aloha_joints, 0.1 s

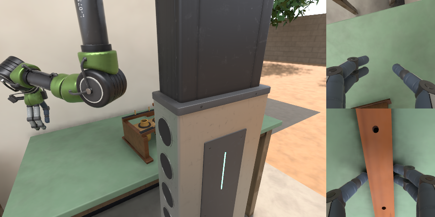R joints 57 27 38 23 -98 33, 354 -569 17, 0 0 -100, -6 -100 0, 46, tips 0 -32 146, 12 31 147, -12 31 147. L joints 46 -7 109 35 -82 120, 381 439 172, 0 0 -100, 96 -27 0, 44, tips 0 31 146, 12 -30 147, -12 -30 147. Torso joints 797. Base. Camera -415 262 475, 84 -39 -38, -44 -90 -4
[0.796, -0.131, 1.909, 0.603, -1.423, 2.092, 0.35, 0.000, 0.031, 0.146, 0.012, -0.030, 0.147, -0.012, -0.030, 0.147, 1.002, 0.466, 0.666, 0.396, -1.714, 0.568, 0.36, 0.000, -0.032, 0.146, 0.012, 0.031, 0.147, -0.012, 0.031, 0.147, 0.797, 0.000, 0.000, 0.000]

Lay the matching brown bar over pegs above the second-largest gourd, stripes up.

[0.796, -0.130, 1.909, 0.603, -1.422, 2.092, 0.35, 0.000, 0.031, 0.146, 0.012, -0.030, 0.147, -0.012, -0.030, 0.147, 1.002, 0.469, 0.659, 0.396, -1.709, 0.567, 0.21, 0.000, -0.018, 0.142, 0.012, 0.021, 0.145, -0.012, 0.021, 0.145, 0.797, 0.000, 0.000, 0.000]
